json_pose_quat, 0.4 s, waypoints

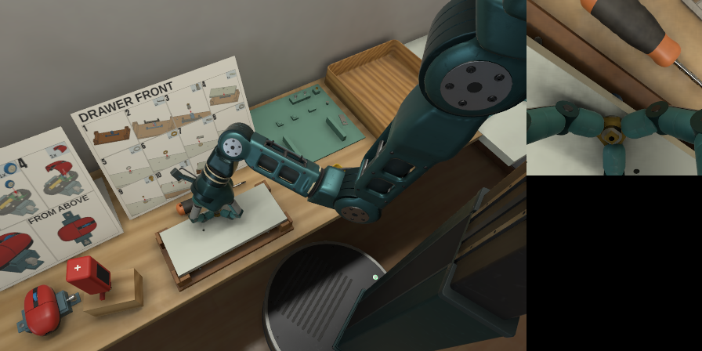R 392 129 57, 0 0 -100, -31 -95 0, 18, tips 0 -18 136, 13 8 136, -15 9 136. Base. Camera 103 384 831, 28 -45 -85, -82 -57 3
{"arm": {"position": [0.392, 0.129, 0.057], "rotation": [0.001, -0.987, 0.158, 0.002], "gripper": 0.018, "thumb": [0.000, -0.018, 0.136], "index": [0.013, 0.008, 0.136], "middle": [-0.015, 0.009, 0.136]}, "base": [0.000, 0.000, 0.000]}

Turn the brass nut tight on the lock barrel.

{"arm": {"position": [0.393, 0.130, 0.057], "rotation": [0.001, -0.982, 0.190, 0.002], "gripper": 0.004, "thumb": [0.000, -0.006, 0.127], "index": [-0.006, -0.002, 0.121], "middle": [0.006, 0.000, 0.119]}}
